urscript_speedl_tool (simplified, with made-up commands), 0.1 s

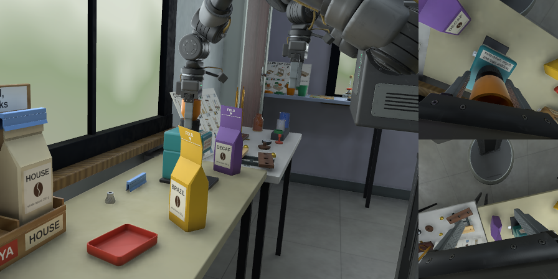R 261 58 1153, 0 100 0, -31 0 -95, 110. L -42 185 1085, 0 100 0, -9 0 -100, 76. Base. Camera 364, 1 21 98, 100 -7 0

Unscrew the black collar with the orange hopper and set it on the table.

right: speedl(in_tool([0.000, 0.000, 0.000, 0.00, 0.00, 0.00]), a=5)
right: rq_move(0)
left: speedl(in_tool([-0.002, 0.003, 0.001, 0.00, 0.00, 0.00]), a=5)
left: rq_move(172)
set_base([0.000, 0.000, 0.00])
